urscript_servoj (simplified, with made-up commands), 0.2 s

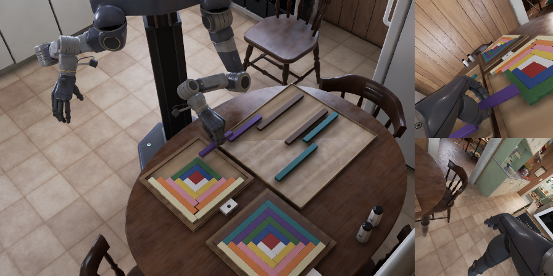R joints 99 75 -55 129 70 -102 43, 332 -401 264, 0 0 -100, 88 -48 0, 96, tips 15 -12 123, 21 106 124, 4 106 125, -13 107 122, -28 104 102. L joints 22 23 -73 108 -31 -104 71, 460 108 70, 23 14 -96, -82 -50 -26, 18, tips 14 -30 124, 24 -62 126, 6 -64 125, -10 -42 56, -22 -42 51. Torso joints 514. Base. Camera 1575 -97 1434, -64 10 -76, 21 98 -5
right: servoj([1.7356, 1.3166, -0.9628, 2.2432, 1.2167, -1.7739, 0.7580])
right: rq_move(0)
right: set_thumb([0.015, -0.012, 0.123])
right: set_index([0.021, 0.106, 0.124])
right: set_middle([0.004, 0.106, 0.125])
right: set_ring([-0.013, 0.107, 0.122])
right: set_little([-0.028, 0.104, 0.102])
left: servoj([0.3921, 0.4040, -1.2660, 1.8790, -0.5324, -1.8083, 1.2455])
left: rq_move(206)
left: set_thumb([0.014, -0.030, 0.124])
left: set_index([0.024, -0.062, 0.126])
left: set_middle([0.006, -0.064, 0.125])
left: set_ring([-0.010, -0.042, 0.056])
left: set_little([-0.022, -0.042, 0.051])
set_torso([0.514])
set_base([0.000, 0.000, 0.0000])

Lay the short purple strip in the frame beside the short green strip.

right: servoj([1.7378, 1.3137, -0.9647, 2.2444, 1.2153, -1.7726, 0.7563])
left: servoj([0.1057, 0.5318, -1.1718, 1.7209, -0.4821, -1.8868, 1.3925])
left: rq_move(246)
left: set_thumb([0.017, -0.049, 0.118])
left: set_index([0.022, -0.051, 0.122])
left: set_middle([0.006, -0.056, 0.122])
left: set_ring([-0.011, -0.042, 0.056])
left: set_little([-0.022, -0.041, 0.051])
set_base([0.000, 0.000, -0.0003])
